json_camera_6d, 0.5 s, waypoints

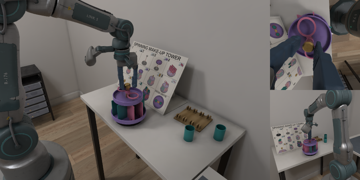R -50 -18 836, 1 87 50, -98 11 -16, 38. Base. Camera 1370, -2 -87 -49
{"arm": {"position": [-0.050, -0.018, 0.836], "rotation": [0.193, 0.484, -0.854, -0.981, 0.108, -0.161], "gripper": 0.038}, "base": [0.000, 0.000, 0.000]}

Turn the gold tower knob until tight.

{"arm": {"position": [-0.040, -0.013, 0.828], "rotation": [0.880, 0.222, -0.421, -0.476, 0.437, -0.763], "gripper": 0.000}, "base": [0.000, 0.000, 0.000]}
